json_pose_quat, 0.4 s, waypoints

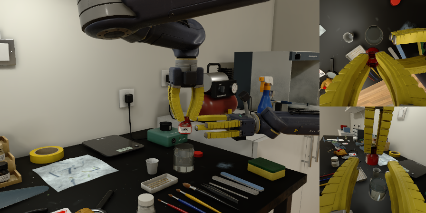R 465 288 898, 21 98 0, 98 -21 0, 62. L 475 340 924, 0 0 -100, -21 -98 0, 13. Camera -200 731 1104, 90 -41 -18, -41 -91 0
{"right": {"position": [0.465, 0.288, 0.898], "rotation": [0.445, -0.549, -0.445, -0.550], "gripper": 0.062}, "left": {"position": [0.475, 0.340, 0.924], "rotation": [0.001, 0.994, -0.107, 0.002], "gripper": 0.013}}

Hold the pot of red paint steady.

{"right": {"position": [0.476, 0.348, 0.898], "gripper": 0.061}, "left": {"gripper": 0.004}}
